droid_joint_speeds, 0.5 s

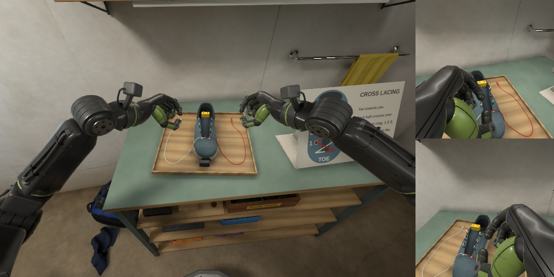R joints 56 51 -48 120 53 -51 74, 513 -85 256, 17 70 -70, 97 0 24, 7, tips 18 31 106, 18 63 108, 6 43 74, -10 40 66, -22 39 59. L joints 43 41 -30 121 54 -65 66, 503 86 250, 12 -70 -70, -99 -1 -17, 7, tips 18 -31 106, 18 -63 107, 6 -44 74, -10 -40 66, -21 -39 60. Torso joints 382. Base. Camera 104 1 573, 71 1 -71, 2 -100 0

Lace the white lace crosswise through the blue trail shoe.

[0.00, 0.00, 0.00, 0.00, 0.07, -0.06, 0.04, 0.92, 0.000, 0.000, 0.000, 0.000, 0.000, 0.000, 0.000, 0.000, 0.000, 0.000, 0.000, 0.000, 0.000, 0.000, 0.000, 0.00, 0.00, 0.00, 0.00, 0.00, 0.00, 0.00, 0.93, 0.000, 0.000, 0.000, 0.000, 0.000, 0.000, 0.000, 0.000, 0.000, 0.000, 0.000, 0.000, 0.000, 0.000, 0.000, 0.000, 0.000, 0.000, 0.000]
